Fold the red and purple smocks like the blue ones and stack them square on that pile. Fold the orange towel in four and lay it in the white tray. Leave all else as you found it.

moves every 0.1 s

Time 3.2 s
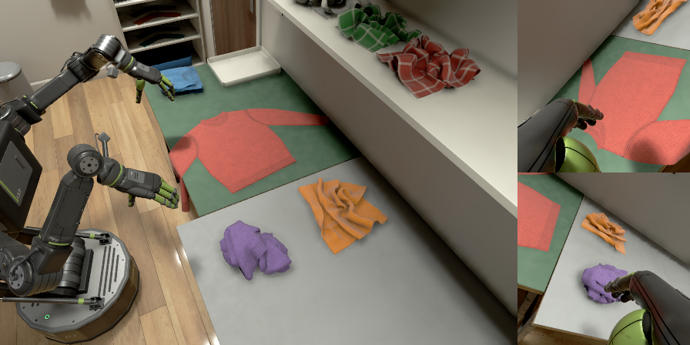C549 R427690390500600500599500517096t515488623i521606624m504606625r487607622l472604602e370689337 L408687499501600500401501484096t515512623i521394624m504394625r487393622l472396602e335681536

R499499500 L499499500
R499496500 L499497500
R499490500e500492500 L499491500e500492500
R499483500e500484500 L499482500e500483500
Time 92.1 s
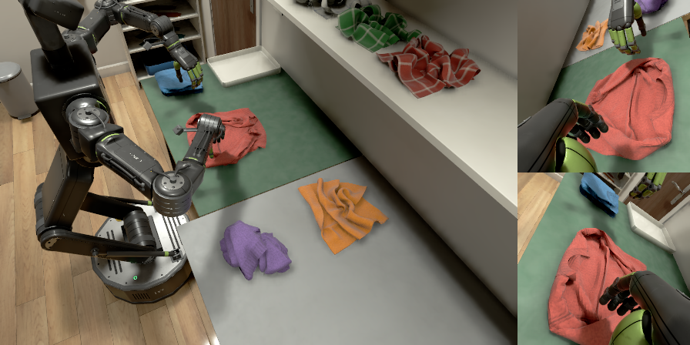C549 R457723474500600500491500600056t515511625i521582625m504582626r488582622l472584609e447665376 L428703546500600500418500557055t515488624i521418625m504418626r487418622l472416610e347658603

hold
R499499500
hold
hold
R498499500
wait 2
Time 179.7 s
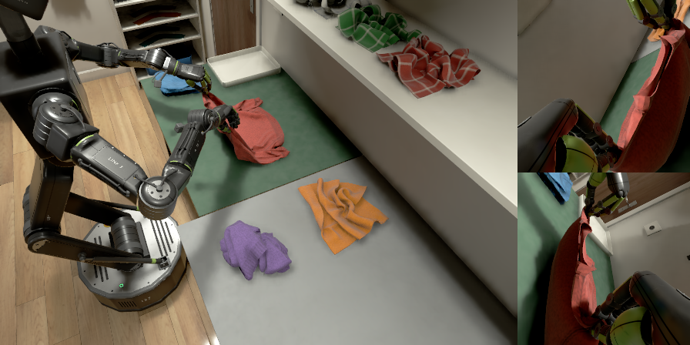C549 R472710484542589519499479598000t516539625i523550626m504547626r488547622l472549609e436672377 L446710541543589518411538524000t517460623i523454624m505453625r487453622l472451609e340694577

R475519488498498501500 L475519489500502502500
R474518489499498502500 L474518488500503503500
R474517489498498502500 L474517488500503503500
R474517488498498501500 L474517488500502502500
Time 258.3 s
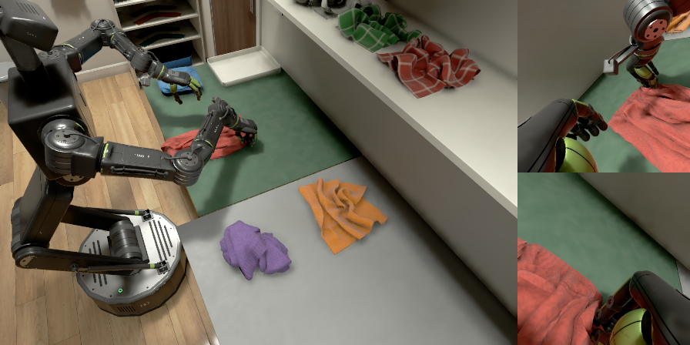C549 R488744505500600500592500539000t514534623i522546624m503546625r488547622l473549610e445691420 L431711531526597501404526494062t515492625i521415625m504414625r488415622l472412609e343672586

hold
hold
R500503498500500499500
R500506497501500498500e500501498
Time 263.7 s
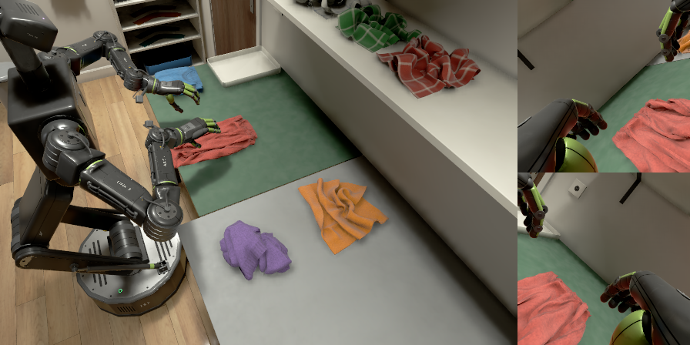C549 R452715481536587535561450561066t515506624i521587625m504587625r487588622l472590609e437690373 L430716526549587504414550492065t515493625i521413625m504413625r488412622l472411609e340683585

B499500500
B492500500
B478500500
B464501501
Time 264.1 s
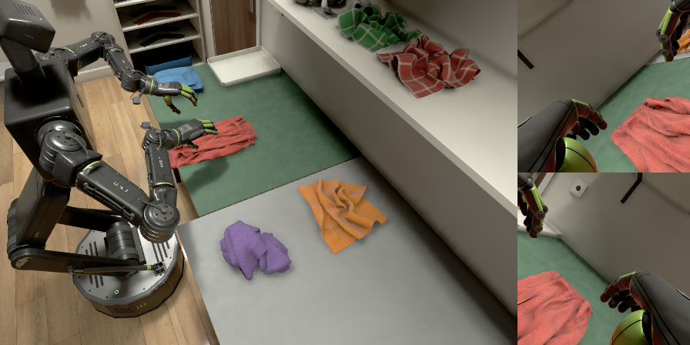C549 R447716479535587535562451561066t515506624i521587625m504587625r487588622l472590609e433690371 L426716524549587504413549492065t515493625i521413625m504413625r488412622l472411609e336683583

L494496497 B452501501
B445501501
B444500501
B447500501
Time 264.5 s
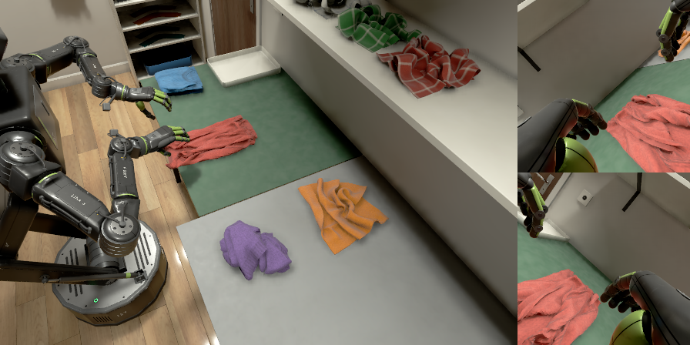C549 R423715468536586535561450561066t515506624i521587625m504587625r487588622l472590609e413690362 L402715513550587505414550492065t515493625i521413625m504413625r488412622l472411609e315683574

L504501501500500500500 B455500500
B467501500
B481501500
hold
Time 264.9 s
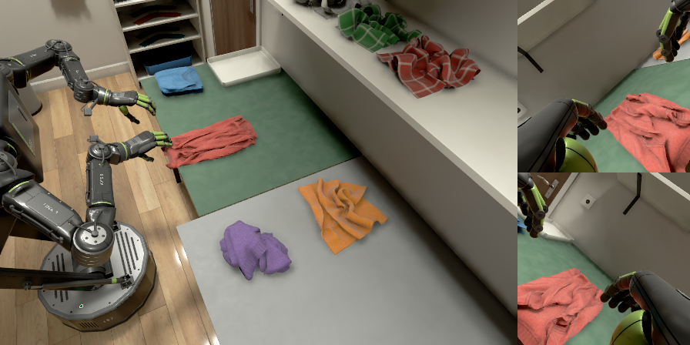C549 R411715463536586535561450561066t515506624i521587625m504587625r487588622l472590609e399690356 L390715508550586505414550492066t515493625i521413625m504413625r488412622l472411609e301683567

hold
hold
hold
hold
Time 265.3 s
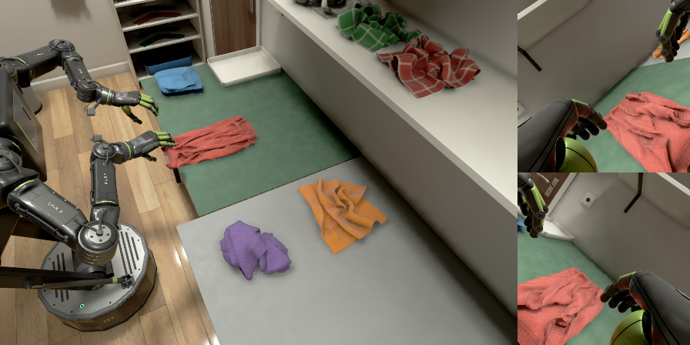C549 R413716464535587535561450561066t515506624i521587625m504587625r487588622l472590609e399690356 L392716509550587505414550492066t515493625i521413625m504413625r488412622l472411609e301683567

hold
hold
hold
hold
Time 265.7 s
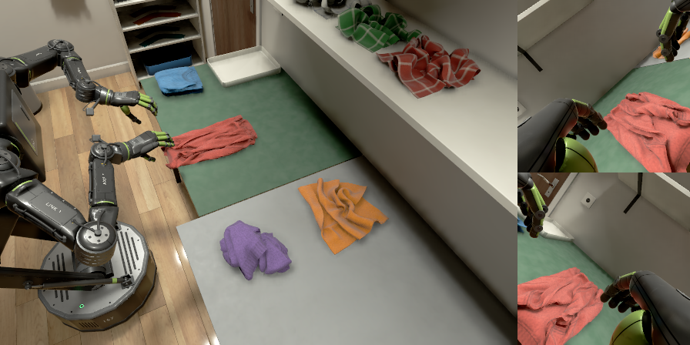C549 R413715464536587535561450561066t515506624i521587625m504587625r487588622l472590609e399690356 L392715509550587505414550492066t515493625i521413625m504413625r488412622l472411609e301683567

hold
R498503500501499499500t500494500i500507500m500507500r500507500l500506498 L499503498500501499500t500507500i500493500m500493500r500493500l500494497
R497509500 L499509496500502498500
R496516501502498498500 L499516495500502497500
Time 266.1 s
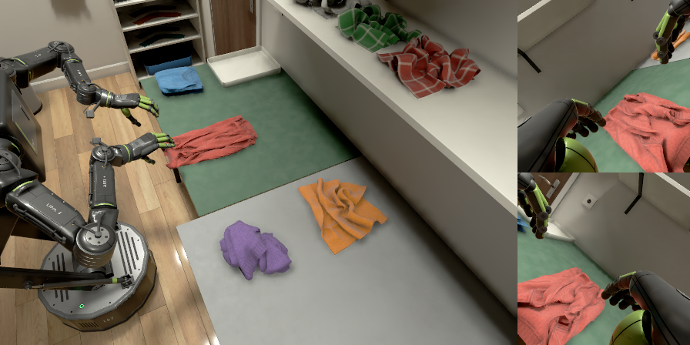C549 R412718464536586537560449561077t515501625i521593625m504593625r487594622l472594607e398691356 L392718508552586504415552494078t515499625i521407625m504406625r488406622l473408608e301685567

R496519503503497497500 L500520493500503496500
R496521502503497498500 L500521493501503497500
R496521502503497498500 L500521493500503497500
R496521503502498498500 L501521494500502497500
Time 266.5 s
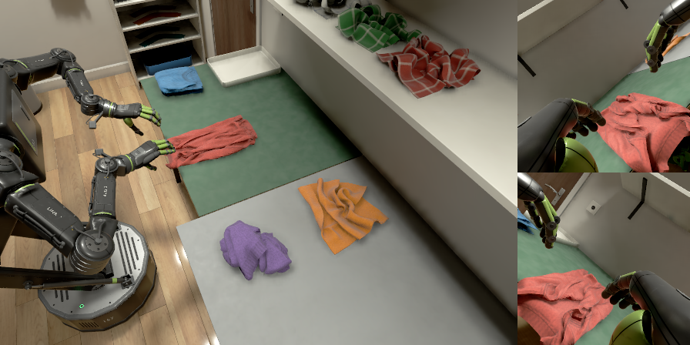C549 R411728465537583542555444562079t515500624i521594625m504594625r487594622l472595607e394697354 L392728505556583502417556497079t515500625i521406625m504406625r488405622l473408608e299692565

R496521503501498499500 L501521494500502498500e501511495
R497520503501499499500 L501521495e502510495
R498520503 L501521496500501499500e500512495
R499522504 L502522497e502512494
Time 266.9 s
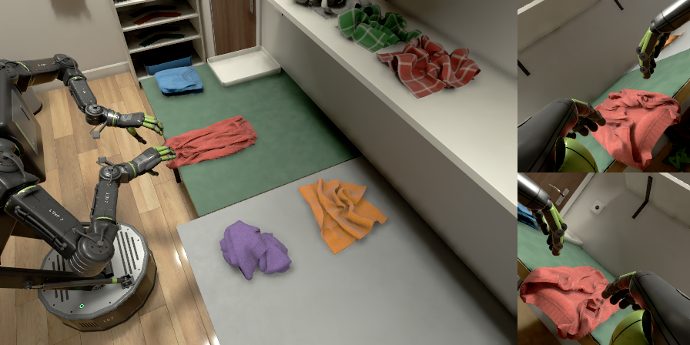C549 R410738467538582543554443562079t515500624i521594625m504594625r487594622l472595607e392702355 L394738503557582501418557499079t515500625i521406625m504406625r488405622l473408608e299697563

R502523505 L504522498
R505519506e500506507 L508518499
R508512507 L511512501
R510505509 L513506502
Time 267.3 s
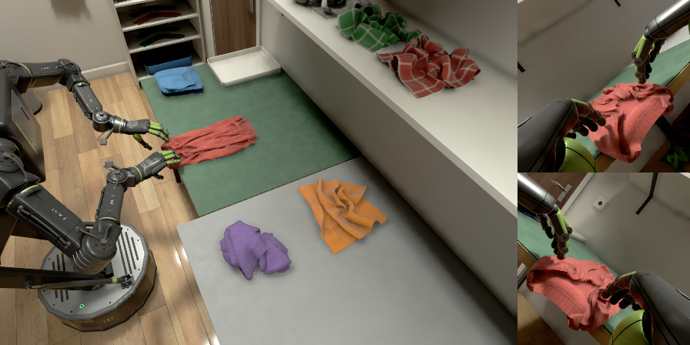C549 R413745470538582543554443562079t515500624i521594625m504594625r487594622l472595607e391706358 L398745503557582501418557499079t515500625i521406625m504406625r488405622l473408608e302701560

R511502509 L514502503
R510500507 L512499503
R507499506 L509499502
R504498503 L505499501
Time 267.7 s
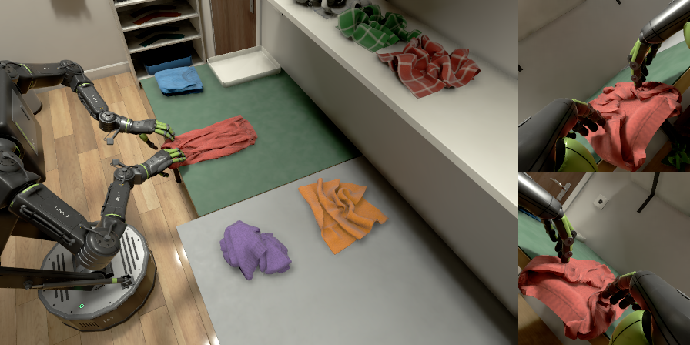C549 R417746474538582543554443562079t515500624i521594625m504594625r487594622l472595607e392706362 L403746504557582501418557499079t515500625i521406625m504406625r488405622l473408608e305702559

hold
hold
hold
R499502500 L499501499
R499505500 L499504499
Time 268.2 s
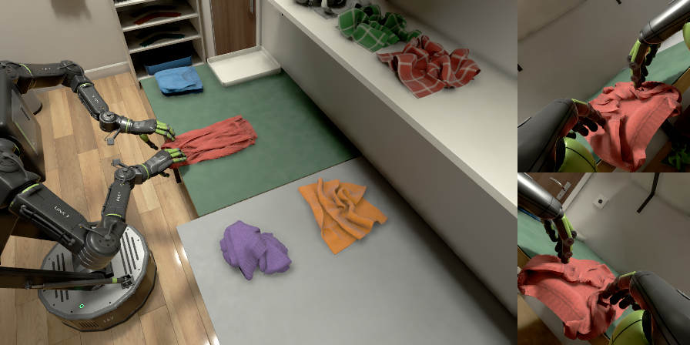C549 R418746474538582543554443562079t515500624i521594625m504594625r487594622l472595607e392707362 L403746504557582501418557499079t515500625i521406625m504406625r488405622l473408608e305702559

R499507501 L499507499
R499509501 L500509499
R498509500 L500509499
R498508500 L499507499e502502498
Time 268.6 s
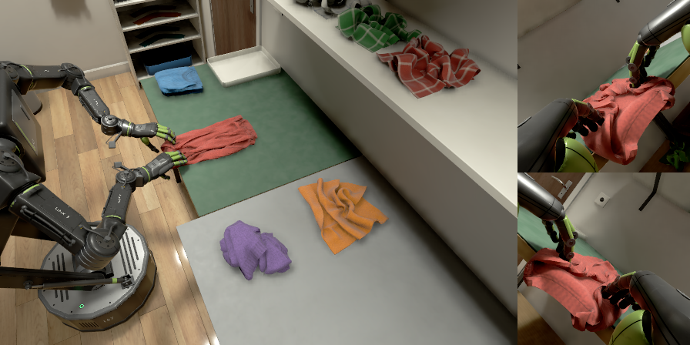C549 R417751474538582543554443562079t515500624i521594625m504594625r487594622l472595607e391709363 L403750504557582501418557499079t515500625i521406625m504406625r488405622l473408608e305704557

R499505500 L499505500
R499504500 L500504500
hold
hold
R500500500
